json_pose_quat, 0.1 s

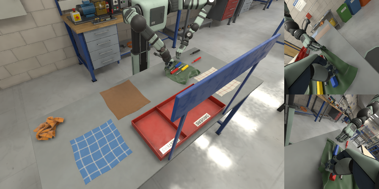R 349 -49 62, -14 -3 -99, -13 99 -1, 0, tips 13 36 105, 19 44 106, 3 41 105, -11 38 102. L 296 128 58, -7 0 -100, -28 96 1, 0, tips 11 -41 102, 19 -38 104, 3 -42 106, -10 -42 102. Base. Camera 1059 -794 770, -57 39 -72, 58 82 -1
{"right": {"position": [0.349, -0.049, 0.062], "rotation": [0.070, 0.063, -0.995, 0.009], "gripper": 0.000, "thumb": [0.013, 0.036, 0.105], "index": [0.019, 0.044, 0.106], "middle": [0.003, 0.041, 0.105], "ring": [-0.011, 0.038, 0.102]}, "left": {"position": [0.296, 0.128, 0.058], "rotation": [0.034, 0.139, -0.990, -0.003], "gripper": 0.000, "thumb": [0.011, -0.041, 0.102], "index": [0.019, -0.038, 0.104], "middle": [0.003, -0.042, 0.106], "ring": [-0.010, -0.042, 0.102]}, "base": [0.000, 0.000, 0.000]}

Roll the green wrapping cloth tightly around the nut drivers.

{"right": {"thumb": [0.017, 0.065, 0.090], "index": [0.015, 0.023, 0.096], "middle": [0.004, 0.032, 0.100]}, "left": {"rotation": [0.034, 0.140, -0.990, -0.003], "thumb": [0.010, -0.039, 0.102], "index": [0.020, -0.042, 0.105], "middle": [0.002, -0.042, 0.106]}}
